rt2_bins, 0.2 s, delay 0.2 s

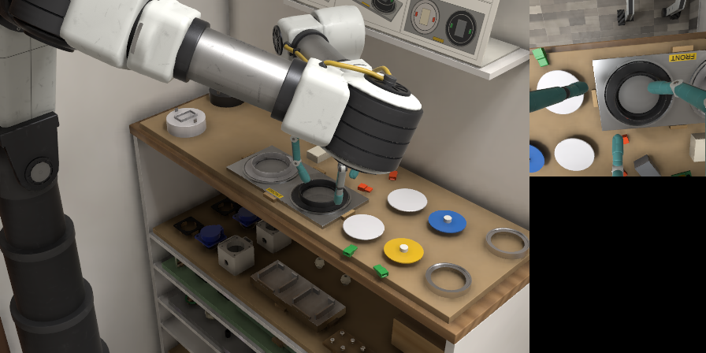R 466 -238 933, 1 0 -100, 58 81 1, 85, tips 0 -49 199, 43 25 199, -42 24 199. Base. Camera -375 -1000 1688, 56 63 -55, 74 -67 -2

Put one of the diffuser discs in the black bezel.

0 125 107 122 128 129 128 144 128 126 128 131 130 128 125 130 129 128 128 128
